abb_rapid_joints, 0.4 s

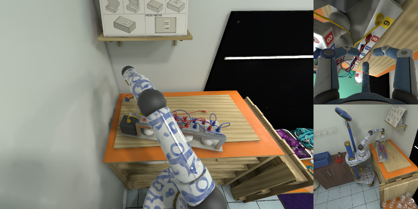R joints -32 54 -14 55 -5 89 42, 574 171 1006, -15 -37 -92, 95 -32 -2, 36, tips 0 -26 133, 23 13 132, -23 13 132. Torso joints 571. Base. Head -3 46. Camera 21 147 1597, 70 -4 -72, -5 -100 0
MoveAbsJ [-32.0,54.0,-14.1,54.7,-5.4,88.5,41.5], vmax, fine, tool0;
g_MoveTo 36.1;
Set_thumb [0.0,-25.7,132.8];
Set_index [22.7,13.3,132.3];
Set_middle [-22.6,13.3,132.5];
Set_torso [571.1];
Set_base [0.0,0.0,0.0];
Set_head [-3.0,45.8];

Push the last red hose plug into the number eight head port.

MoveAbsJ [-31.3,54.6,-14.1,47.6,-5.5,95.0,40.2], vmax, fine, tool0;
g_MoveTo 35.9;
Set_thumb [0.0,-26.3,132.9];
Set_index [22.8,13.1,132.6];
Set_middle [-22.8,13.3,132.9];
Set_base [0.0,0.1,0.0];
Set_head [-3.0,45.9];
